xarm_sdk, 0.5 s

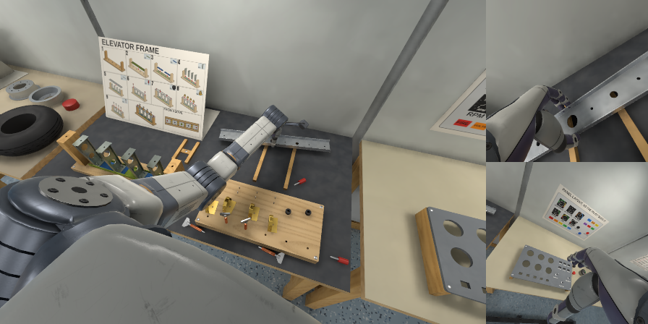R 393 -470 556, 0 0 -100, 100 0 0, 96, tips 15 -12 123, 21 106 124, 4 106 125, -13 107 122, -28 104 102. L 713 288 49, 1 0 -100, -90 -43 -1, 50, tips 15 -14 124, 24 -79 125, 6 -79 125, -10 -41 58, -21 -41 52. Base. Camera 113 42 700, 51 34 -79, 56 -83 0
right.set_servo_cartesian([392.7, -469.5, 556.2, -179.9, 0.0, 89.9])
right.set_gripper_position(850)
right.move_thumb(15.0, -12.0, 123.1)
right.move_index(21.1, 105.6, 124.2)
right.move_middle(4.0, 106.3, 125.3)
right.move_ring(-12.5, 106.7, 121.6)
right.move_little(-28.1, 104.4, 102.2)
left.set_servo_cartesian([712.6, 288.0, 48.8, -179.3, -0.2, -64.6])
left.set_gripper_position(443)
left.move_thumb(15.1, -13.8, 124.4)
left.move_index(23.7, -78.9, 125.3)
left.move_middle(6.1, -79.0, 125.2)
left.move_ring(-9.5, -40.6, 57.8)
left.move_little(-21.4, -40.8, 52.3)
base.move(0.0, 0.0, 0.0)

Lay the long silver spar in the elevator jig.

right.set_servo_cartesian([391.6, -469.5, 556.5, -180.0, 0.0, 90.0])
left.set_servo_cartesian([632.2, 342.8, 94.4, -179.8, 0.2, -66.5])
left.set_gripper_position(311)
left.move_thumb(17.0, -43.7, 117.3)
left.move_index(22.5, -63.4, 122.5)
left.move_middle(5.6, -63.5, 121.3)
left.move_ring(-10.5, -41.5, 56.9)
left.move_little(-21.7, -41.6, 50.7)
base.move(0.0, 0.1, 0.0)
